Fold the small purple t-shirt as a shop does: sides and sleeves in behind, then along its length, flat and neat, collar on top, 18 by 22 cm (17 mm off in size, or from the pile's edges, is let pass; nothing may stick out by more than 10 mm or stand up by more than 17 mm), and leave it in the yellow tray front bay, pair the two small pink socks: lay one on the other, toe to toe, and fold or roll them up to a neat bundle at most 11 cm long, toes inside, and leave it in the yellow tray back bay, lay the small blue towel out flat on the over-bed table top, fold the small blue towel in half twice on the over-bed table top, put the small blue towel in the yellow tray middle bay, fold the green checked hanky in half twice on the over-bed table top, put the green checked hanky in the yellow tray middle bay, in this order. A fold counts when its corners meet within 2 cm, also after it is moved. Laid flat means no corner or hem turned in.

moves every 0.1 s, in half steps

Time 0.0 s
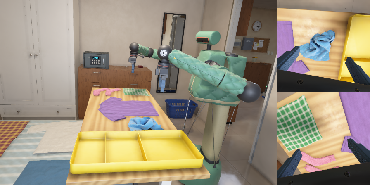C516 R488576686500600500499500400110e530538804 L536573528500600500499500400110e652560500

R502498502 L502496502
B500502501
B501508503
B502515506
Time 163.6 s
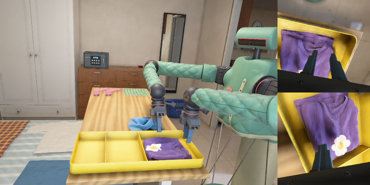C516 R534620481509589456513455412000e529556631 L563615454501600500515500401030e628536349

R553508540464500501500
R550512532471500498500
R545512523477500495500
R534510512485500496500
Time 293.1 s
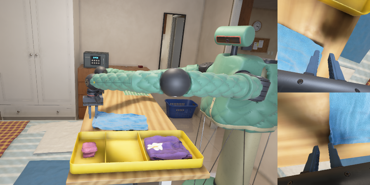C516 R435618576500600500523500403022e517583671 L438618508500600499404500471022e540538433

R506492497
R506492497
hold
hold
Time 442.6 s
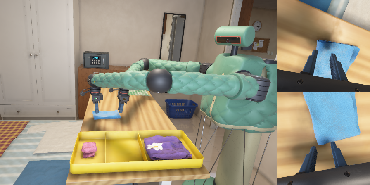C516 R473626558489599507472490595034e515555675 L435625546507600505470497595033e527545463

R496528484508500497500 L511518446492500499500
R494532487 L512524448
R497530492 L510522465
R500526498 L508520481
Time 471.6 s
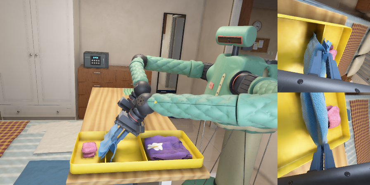C516 R475607472445581481419443487004e503542607 L478610433443582498419443487012e615537370

R488492501 L484494500
R488496501 L486496500
R490502499 L488504500
R492506499 L490510499
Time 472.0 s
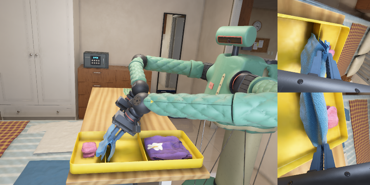C516 R473607471445581481419443487004e503542607 L474610433443582498419443487012e612537371

R496508500e500510486 L496512500
R502506504 L502510504
R506504503 L506508503
R506506503 L508506503
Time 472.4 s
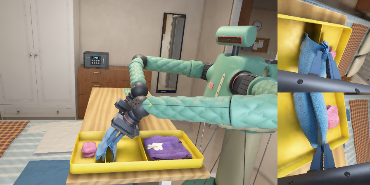C516 R472609471445581481419442487004e503542607 L474613433442582498419443487012e612538371

L506504503
R504500503 L506502503
hold
hold
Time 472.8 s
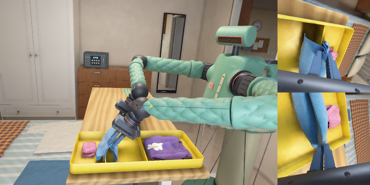C516 R473610471445581481419442487004e503543607 L475614433443582498419443487012e612539371

hold
R504496503
R506498503 L506496503
R508500503 L513498504
R513500504 L515500504
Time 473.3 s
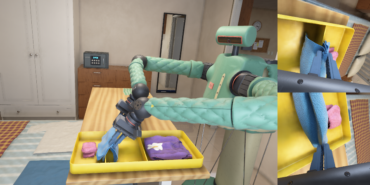C516 R474610472445581481419442487004e503543607 L476614433443582498419443487012e613539371

R519502504 L519502504
R521504505 L523502505
R521506505 L525504505
R521508505 L523506507
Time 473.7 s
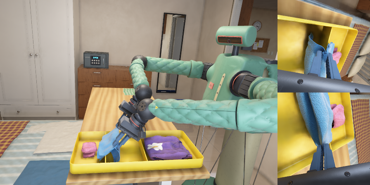C516 R478612472445581481419442487004e503544607 L480616434442582498419443487012e616540369

R521510505 L523508507
R519510506 L521510505
R519510506 L521512505
R519510506 L519510506e498500500
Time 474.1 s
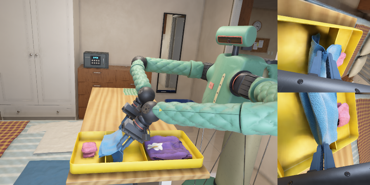C516 R482615473445581481419442487004e503545607 L485619434443582498419443487012e619542368

R517512506500500498500 L519510504
R517512504500500496500 L517510504500500498500
R515510504501500496500 L517510506501500496500
R515510504501500496500 L517510504501500494500
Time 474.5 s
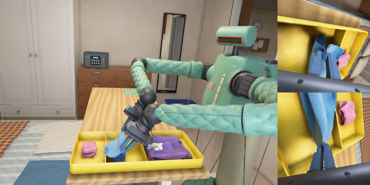C516 R485618473447583482418445487004e503547607 L488622435444583499418444487012e620542368

R512508502500500496500 L512508502
R508506503500500496500 L511504505500500496500
R504502503 L509502505
R504498503 L504500503500500498500
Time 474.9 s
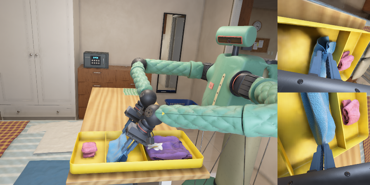C516 R486620473449584481416447487004e503549607 L490624435446584499416447487012e620543368

hold
R502498502
hold
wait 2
L504498501
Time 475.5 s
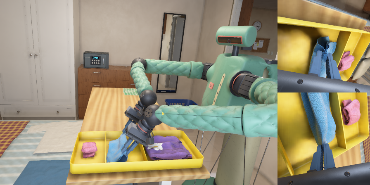C516 R486620473449584481416447487004e503549607 L490624435447585499416447487012e620543368

R504500503500500498500 L506498501
R508504503 L508502503502500498500
R512508500502500498500 L512504502501500496500
R516510500501500496500 L516506500499500494500
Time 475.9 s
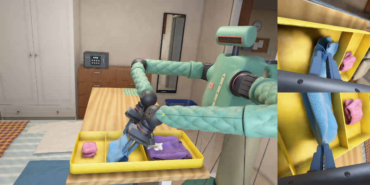C516 R488621473450585482416448487004e503550607 L491625435448585499415448486012e621543368

R518514502501500494500 L518508502501500494500
R516514502501500492500 L518510502501500494500
R516514502501500492500 L518510502501500492500
R516514502501500490500 L518508502501500490500
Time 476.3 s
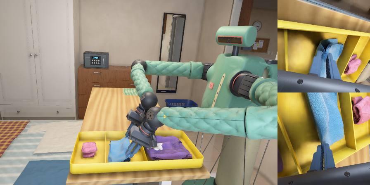C516 R491625473455588483413453486004e503552606 L495627435452588500413453486012e622543367

R516512500501500490500 L516508502501500490500
R514510500501500490500 L516508500501500490500
R514512502501500490500 L516508500500500488500
R514512502502500488500 L516506502502500488500
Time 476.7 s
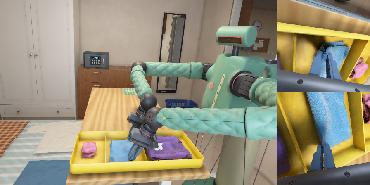C516 R494628473462591483409460486004e503555606 L498630435460592501409460485012e622543367

R514512502502500488500 L516504502502500488500
R512508502501498490500e501510492 L514504502501500490500
R510506503501498492500e501508492 L510502503501500492500
R508502503501500494500e501510492 L508500503
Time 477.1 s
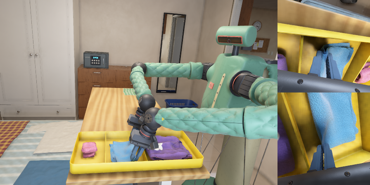C516 R496631473470594484407468485004e503557606 L501631435467594502407468485012e621543368

Re501516490 L506498501500500496500e486496504
R502498504
hold
hold
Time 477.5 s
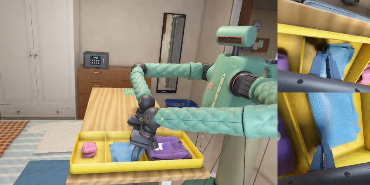C516 R497632473471595485406469485004e503558606 L501632435469595502406469485012e620542368

R502496502
hold
R502496502500500498500
R502498502501500496500 L502498502500500502500
R502498502503500490500
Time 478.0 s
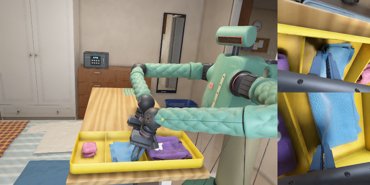C516 R497632473473595486405471485004e503558606 L501632435468595502406469485012e621542368

R502498502502500486500 L502500502500500502500
R502500502502500482500 L502500504498500502500
R504502503503500477500 L502500504499500504500
R504502503503500473500 L502500502499500504500
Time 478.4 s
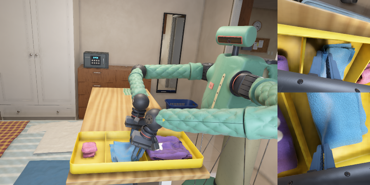C516 R497633473488599488402487484004e503561606 L501633435466594502407466485012e621543368

R504500501503500475500 L502500502500500504500
R502498502503500479500 L502500504
R502498502504500483500 L502500502498500502500
R502498504502500488500 L502500502498500502500
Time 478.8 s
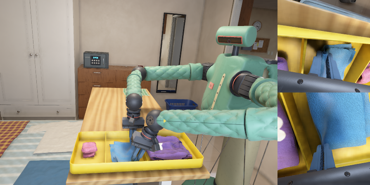C516 R497633473503599490401502484004e503565605 L501633435464593502408465485012e622544367

R502498504501500494500
R502498504500500498500
R502498502
R500498502
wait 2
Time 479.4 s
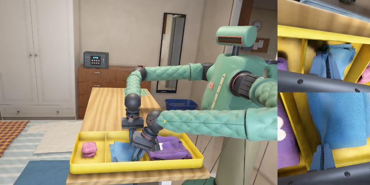C516 R497633473505599490401503484004e504566605 L501633435464593502408464485012e622544367

hold
hold
R500496502500500504500
R498496500499500506500
R496496500497500508500 L504496501
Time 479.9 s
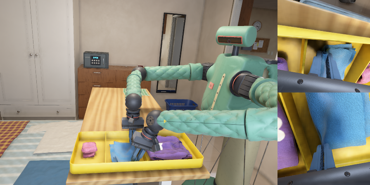C516 R497633473502599490401500484004e504565604 L502633435464593502408464485012e622544367

R496496500498500512500 L504496501500500498500
R494494499498500516500 L504496501
R494494499496500519500 L504496501500500498500
R492496499496500517500 L504498501500500498500
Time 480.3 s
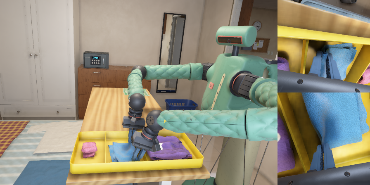C516 R495633472490599488402488484004e503562605 L502633434465594502407466485012e622544367

R492496501498500516500 L504496501500500498500
R492496499498500516500 L504496501500500498500
R494494499498500514500
R496496500498500512500 L502498502500500498500
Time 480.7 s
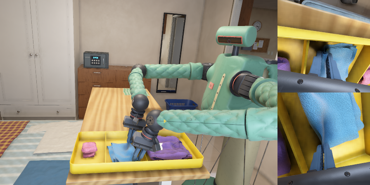C516 R493632472479597486404477485004e503560605 L503633434466594502407467485012e622544367

R498496502499500508500
R500498502499500504500 L502496504
hold
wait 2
R500496502
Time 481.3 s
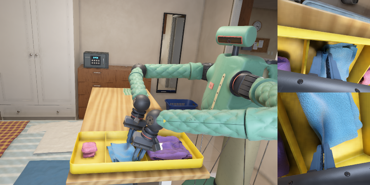C516 R493633472476596485405474485004e503559605 L503633434467594502407467485012e622543367

hold
R500496500 L502496500
R498496498
R496496499 L502496500
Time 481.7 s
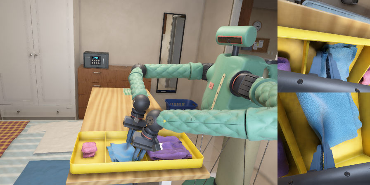C516 R492632471476596485405474485004e503559605 L503633434467594502407467485012e622544367

R496498499 L502498498
R496498499
R496496497 L502496498
R496496497
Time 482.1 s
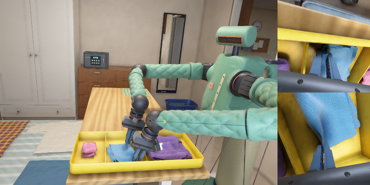C516 R491632470477596485405474485004e503560604 L503633433467594502407467485012e623544367

R496498499 L502496500
R496498499 L502496500
L502496500
R498496500
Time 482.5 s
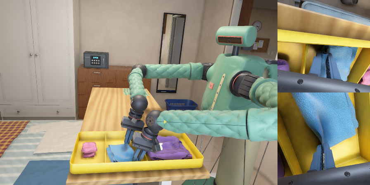C516 R490632470477596485405474485004e503560603 L503633433467594502407467485012e623544367

L502498500
hold
hold
hold
hold
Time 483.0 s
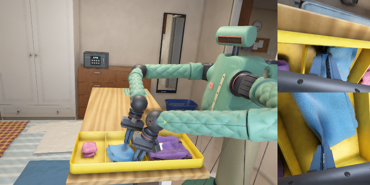C516 R490632469477596485405474485004e503560603 L503634433467594502407467485012e623544367

R502498502500500502514 L500496502501500496513
L498496502501500492500
L498496502501502492500
L498496502501502492500
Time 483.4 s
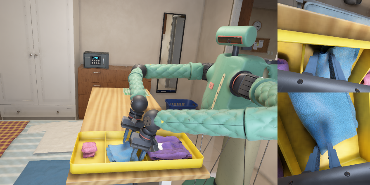C516 R490633469476596486405474485018e503560603 L502634433472596503405472485025e621543368

L500496500501500492500
L500494502
R502494502
R502492502 L502494502
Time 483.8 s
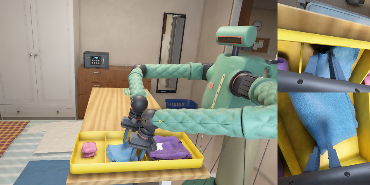C516 R490632469476596486405474485018e503559603 L502633433474597503404475485025e620543368

R502488504 L504488501
R505482505 L504480501500500498500e490492503
R507474507500500498500 L506472503e492488503
R507468509501500496500 L507466505500500496500
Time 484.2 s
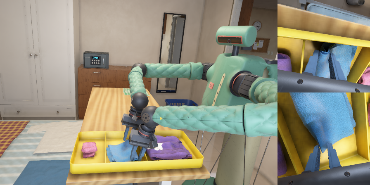C516 R491628470477596486404475485018e503558604 L503629433476597503404476485025e620541368

R505464511501500494500 L507464505499500492500
R504460516501500490500 L503462506499498490500
R497460521500500488500 L495462511497498488500
R489460528502500488500 L486460518496500486500
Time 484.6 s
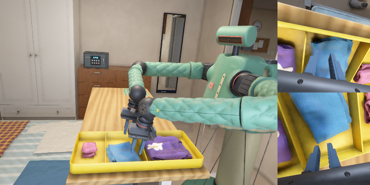C516 R490621474484598487403482484018e503555607 L502622434483599502403484485025e618538369

R485468528502500488500 L477466523498500486500
R483472526502500488500 L473472524498500486500
R485480524502500488500 L474478521497500488500e437478528
R492488515501500490500 L482486516497498490500
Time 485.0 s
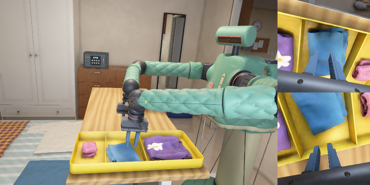C516 R487616479493599488402492484018e503554611 L496617438493600500401493485025e607533374

R497492508 L491490511
R500496504 L499494504498500498500
hold
hold
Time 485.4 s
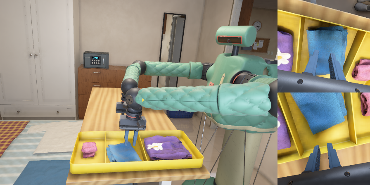C516 R486616479495599488402493484018e503554611 L495616439495600499401495484025e604531375

L505508493502500498484
L506518485501500494500
L508520481501500494500
L506516483501500494500
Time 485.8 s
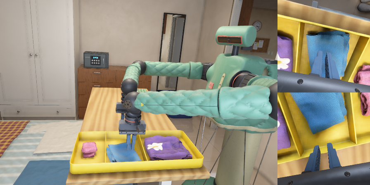C516 R486616479495599488402493484018e503554612 L496620436499600500401499484009e604533375

L505508489
L504500498
hold
hold
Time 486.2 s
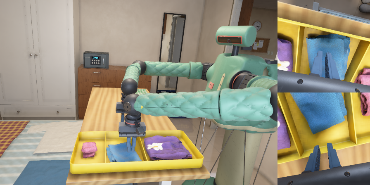C516 R486616479495599488402493484018e503554612 L497621434500600501401500484009e604534375

L500504504500496500540
L498514502500490500540
L498520502498486500540
L498522502498484500540e477508509
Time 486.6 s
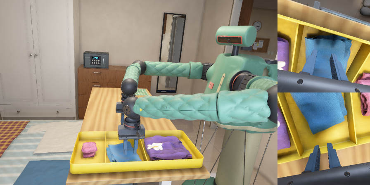C516 R486616479495599488402493484018e503554612 L496625434500600500403500476042e603535375

L496524502500482500524e473506511
L496524502500482500500
L498522502500486500500
L500520502500490500500
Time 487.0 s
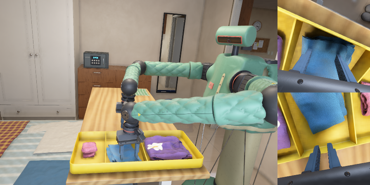C516 R486616479495599488402493484018e503554612 L495631434500600500406500465055e601536376

L502516502500492500500
L502510502
L500506502
L500502502
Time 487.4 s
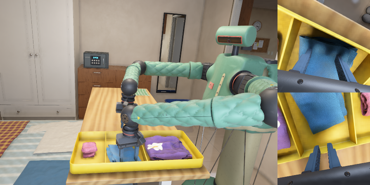C516 R486616479495599488402493484018e503554612 L495634434500600500407500463055e600537376

L502500502
L502500502
L502500502
hold
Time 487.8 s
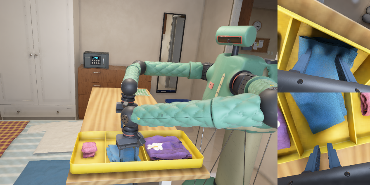C516 R486616479495599488402493484018e503554612 L495635434500600500407500463055e600538376

L502498504
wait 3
L502498502
hold
L500498502
L500498502500502500500
L498498500500504500500
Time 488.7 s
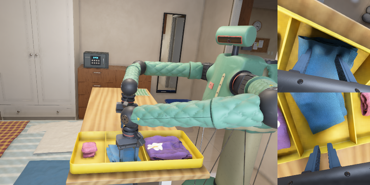C516 R486616479495599488402493484018e503554612 L495635434500600500407500464055e600538376

L496498499500506500500
L494498499500508500500
L494498497500510500500
L492498497500510502500
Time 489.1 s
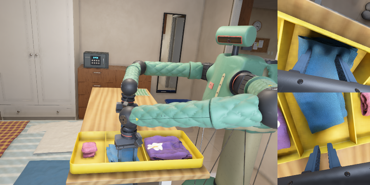C516 R486616479495599488402493484018e503554611 L493635433500600500405500470055e599538376

L492498497500510502500
L492498497500510500500
L492498499500510500500
L492498499500512500500e479498511
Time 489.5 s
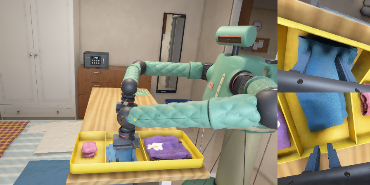C516 R486616479495599488402493484018e503554611 L491635433500600501403500477055e598539377

L492498499500512500500e479500511
L494498499498508500500
L496498499498506500500
L496498500500504500500
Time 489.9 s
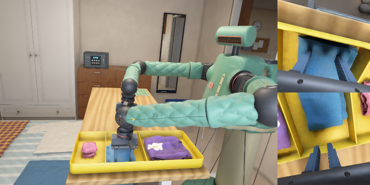C516 R486616479495599488402493484018e503554611 L489635432500600500401500483055e597538378

hold
L500498502500502500500
hold
hold
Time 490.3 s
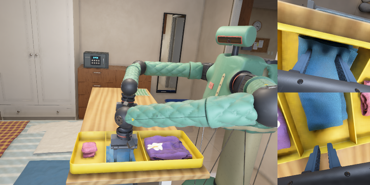C516 R486616479495599488402493484018e503554611 L489635432500600500401500484055e596538378

R504500500500500498500 L502490502
R508504497501500496500 L502482502
R513508492501500494500 L506474501502500500500
R515510490501500492500 L508468501504500498500
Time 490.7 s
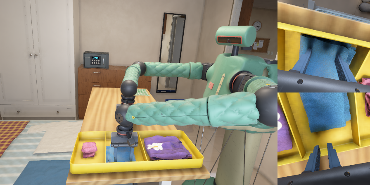C516 R488618477498599489401497484018e503556610 L489632432501600501401501484055e597537377

R511506495 L506476501
hold
L502496504
hold
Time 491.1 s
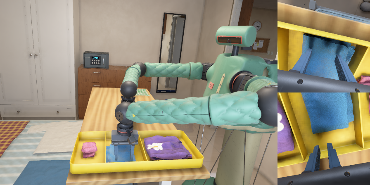C516 R489618477500599489401498484018e503557609 L490630432501600502401502484055e598537377

R502498502500500500482 L502496502502500500460
R511506495500500496500 L510488501503500496460
R521514487501500492500 L518482500505500493460
R526518483503500490500 L528482500505500493500
